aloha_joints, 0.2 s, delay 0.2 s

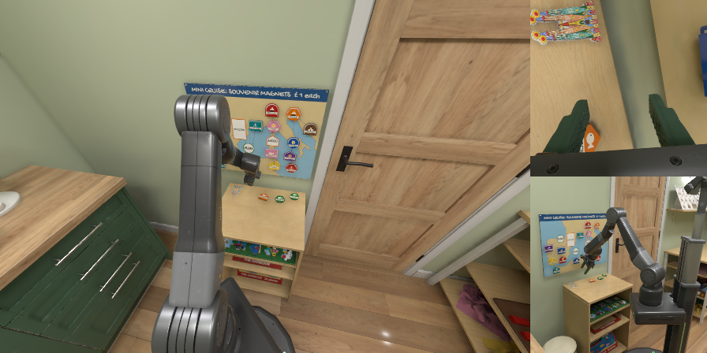R joints 43 50 80 14 19 -89, 503 -473 115, 44 -30 -85, 44 -75 49, 59. Torso joints 451. Base. Head -40 40. Camera -104 -57 742, 59 -49 -64, -64 -77 0
[0.747, 0.866, 1.405, 0.247, 0.324, -1.550, 0.53, 0.451, 0.000, 0.000, 0.000, -0.699, 0.694]

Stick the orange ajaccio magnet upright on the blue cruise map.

[0.803, 0.989, 1.239, 0.081, 0.670, -1.390, 0.53, 0.451, 0.000, 0.000, 0.000, -0.698, 0.694]
